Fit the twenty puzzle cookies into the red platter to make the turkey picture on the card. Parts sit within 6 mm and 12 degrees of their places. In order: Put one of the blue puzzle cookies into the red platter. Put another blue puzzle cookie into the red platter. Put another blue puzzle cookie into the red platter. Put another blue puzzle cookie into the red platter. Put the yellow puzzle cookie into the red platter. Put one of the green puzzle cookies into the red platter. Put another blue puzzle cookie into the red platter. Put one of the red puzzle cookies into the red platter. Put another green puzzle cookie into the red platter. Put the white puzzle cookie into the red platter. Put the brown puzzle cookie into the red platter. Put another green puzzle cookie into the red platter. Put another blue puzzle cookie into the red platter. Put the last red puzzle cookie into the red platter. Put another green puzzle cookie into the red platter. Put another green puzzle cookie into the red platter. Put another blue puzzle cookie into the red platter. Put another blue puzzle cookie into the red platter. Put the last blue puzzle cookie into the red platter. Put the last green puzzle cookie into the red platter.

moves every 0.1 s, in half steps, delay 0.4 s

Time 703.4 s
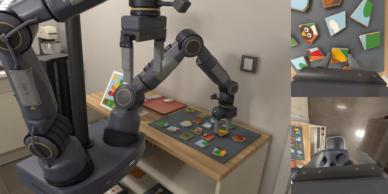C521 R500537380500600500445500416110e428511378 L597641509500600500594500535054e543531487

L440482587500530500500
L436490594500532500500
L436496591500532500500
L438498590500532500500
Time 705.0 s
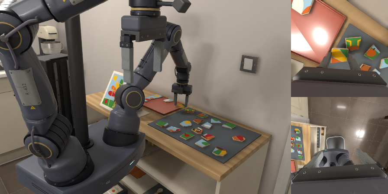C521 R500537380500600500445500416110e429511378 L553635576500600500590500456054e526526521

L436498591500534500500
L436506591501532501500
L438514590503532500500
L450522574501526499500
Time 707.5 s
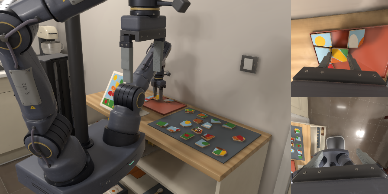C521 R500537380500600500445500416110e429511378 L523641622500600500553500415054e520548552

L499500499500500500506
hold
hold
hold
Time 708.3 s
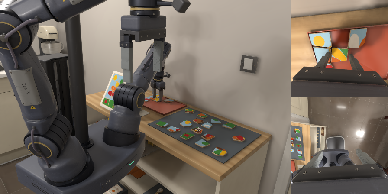C521 R500537380500600500445500416110e429511378 L522644622500600500553500415064e520548553

hold
L500486500
L499476499500500500496
L501474487
L505482472500498500500
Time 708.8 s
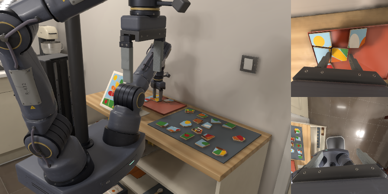C521 R500537380500600500445500416110e429511378 L522644622500600500553500415060e520548553

L511482452501496499500
L515480433
L521482415500496500500
L526486399499494501500
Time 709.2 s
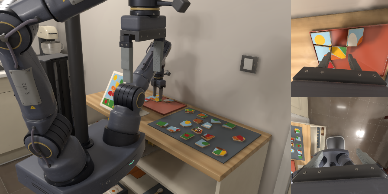C521 R500537380500600500445500416110e429511378 L523640620500600500553500415056e520546551

L527492392500494500500
L527496389499494499500
L525498388499494499500
L525498391499494501500
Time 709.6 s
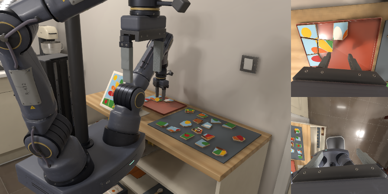C521 R500537380500600500445500416110e429511378 L527637606500600501555500417056e520536542

L525498394499496501500
L525498391500496500500
L525498388500494500500
L524498389499494499500
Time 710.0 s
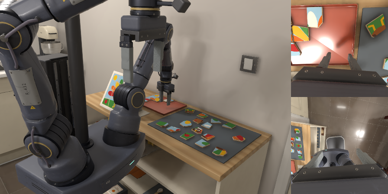C521 R500537380500600500445500416110e429511378 L533636580500600501559500420056e517523526

L524498389499494499500
L525498391
L525498391499496501500
L525500391499494501500
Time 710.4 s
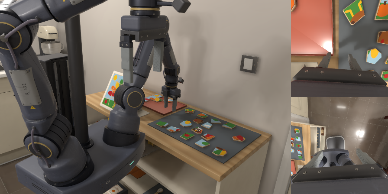C521 R500537380500600500445500416110e429511378 L538636560500600501562501421056e512517519

L524500389499494499500
L525500391499494499500
L524506392500494500500
L524516395500494500500
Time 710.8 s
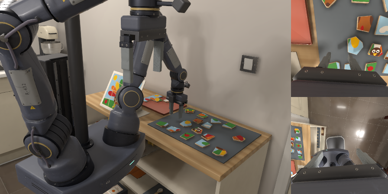C521 R500537380500600500445500416110e429511378 L544636537500600500564501423056e505513514

L520520413499494499500
L515522431
L508516455
L505512472
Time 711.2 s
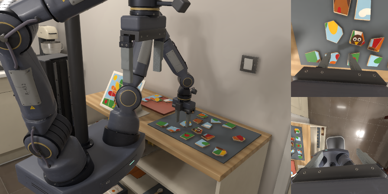C521 R500537380500600500445500416110e429511378 L549637514500600501567501426056e505513513

L500504489500498500500
hold
L499498501
hold
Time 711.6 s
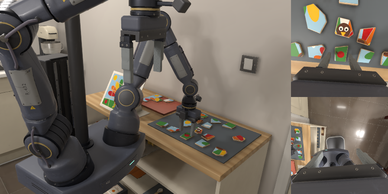C521 R500537380500600500445500416110e429511378 L552641502500600501568500427056e513515510

hold
hold
hold
L497500503
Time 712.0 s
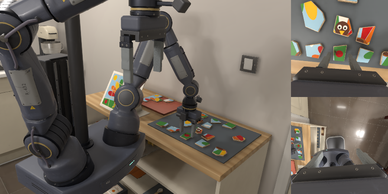C521 R500537380500600500445500416110e429511378 L553642501500600501569501428056e515515510

hold
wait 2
L499508499
L497516500499500499483
L499512501
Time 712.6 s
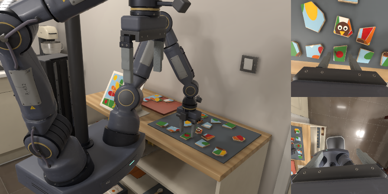C521 R500537380500600500445500416110e429511378 L553642501500600501569500428056e515515510

hold
hold
hold
L497500500
hold
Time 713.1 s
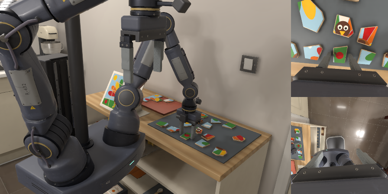C521 R500537380500600500445500416110e429511378 L553644501500600500569500428056e517516509

L497500500500500500495
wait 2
L497486500
L497474503500502500500
L495470514500508500500
L489476528500514500500
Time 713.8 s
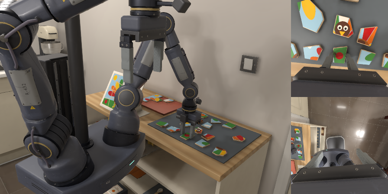C521 R500537380500600500445500416110e429511378 L553644501501600500569500428042e517516509

L484474551500524500500
L480474572500536500500
L476478597500550500500
L473488614501558501500
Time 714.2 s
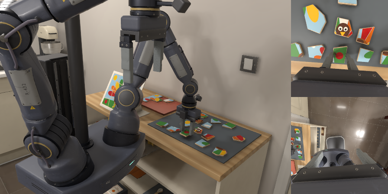C521 R500537380500600500445500416110e429511378 L552640503500600500566500425042e513515510

L472494621501564501500
L475498623501566501500
L475500621500566500500
L471500622501566499500
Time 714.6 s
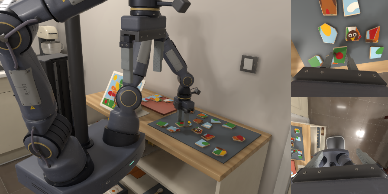C521 R500537380500600500445500416110e429511378 L548635519501600499542499409042e504513513

L463498621501562499500
L452498624503560500500
L439500620501552501500
L428500614500544500500
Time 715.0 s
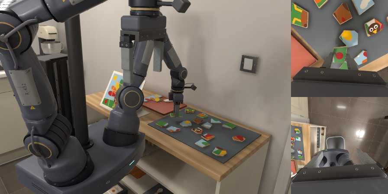C521 R500537380500600500445500416110e429511378 L543635545500600499498499400042e506514515

L418498604500536500500
L411498600501530499500
L407498596503526500500
L404500596501524501500
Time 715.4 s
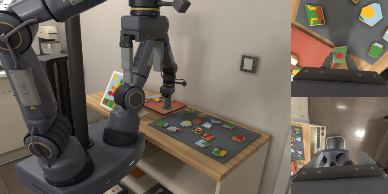C521 R500537380500600500445500416110e429511378 L533635570500600499460499408042e512518520

L407504596500524500500
L409510593500524500500
L425520577501520499500
L441526560503516500500
